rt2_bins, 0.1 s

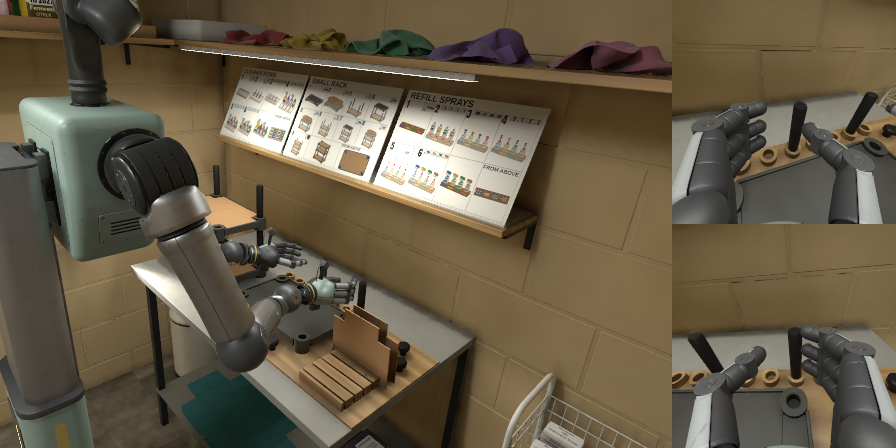R 658 -131 942, 98 6 -18, 6 -100 0, 40, tips 0 -30 145, 23 28 147, 0 28 147, -23 28 147. L 663 89 943, 92 -33 -21, -34 -94 -1, 41, tips 0 30 144, 23 -28 146, 0 -28 146, -23 -28 147. Base. Camera -224 -961 1619, 66 66 -37, 72 -69 6

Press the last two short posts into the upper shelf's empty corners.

0 130 125 120 129 128 125 174 128 128 128 128 128 128 128 128 128 128 128 128 130 123 120 128 126 122 172 128 128 128 128 128 128 128 128 128 128 128 128 128 128 128
